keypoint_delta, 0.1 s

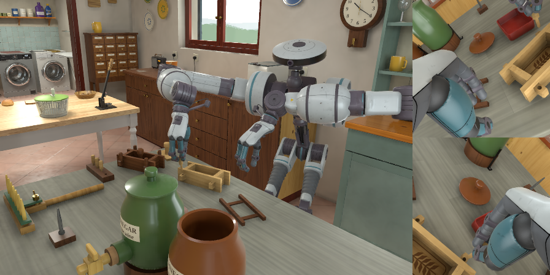R -90 494 1204, 6 100 8, -32 10 -94, 0, tips 22 46 153, 29 62 154, 5 71 155. L 169 505 1159, 0 100 0, 74 0 67, 34, tips 21 -31 153, 30 -85 154, 6 -85 154. Base. Camera 619, 0 33 95, 100 -1 0

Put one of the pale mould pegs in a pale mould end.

R507512506492502489495500497t501515495i500496498m501489495 L500500500504500503497500497t500500500i500501500m500501500 B500500500
